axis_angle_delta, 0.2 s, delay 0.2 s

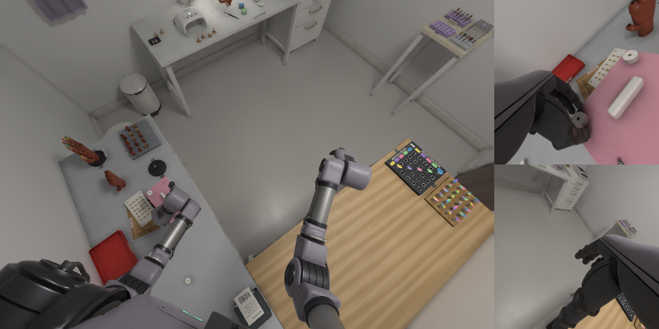R 598 -185 315, 0 0 -100, 100 0 0, 96, tips 15 -12 123, 26 105 124, 5 106 125, -16 106 122, -40 102 103. L 179 401 132, 0 0 -100, 74 -67 0, 33, tips 15 -22 124, 23 -70 125, 5 -70 125, -12 -42 59, -27 -38 54. Base. Camera 212 21 1052, 34 14 -93, 38 -93 0

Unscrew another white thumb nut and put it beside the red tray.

right position: 0.0 0.0 0.0
left position: 0.0 0.0 0.1; rotation: 0.00 0.00 -1.00 51.2; gripper: 3.2; thumb: 0.0 -0.1 0.0; index: 0.0 0.0 0.0; middle: 0.0 0.0 0.1; ring: 0.0 0.2 0.7; little: 0.0 0.1 0.5
base: 0.0 0.0 0.0
